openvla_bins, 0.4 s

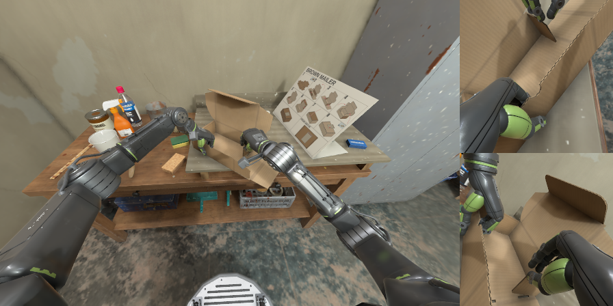R 61 -30 631, -18 26 95, -30 -93 19, 4, tips 15 38 124, 21 56 125, 4 57 125, -13 57 122, -28 59 109. L -108 -3 700, -8 76 65, -83 31 -46, 0, tips 17 -41 124, 17 -53 124, 4 -49 123, -12 -46 119, -28 -51 109. Base. Head -2 44. Camera 581, 0 -72 -69

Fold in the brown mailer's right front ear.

109 159 79 127 126 126 11 128 128 128 128 128 128 128 128 128 128 128 128 128 128 128 128 128 128 128 128 128 0 128 128 128 128 128 128 128 128 128 128 128 128 128 128 128 128 128 128 128 128
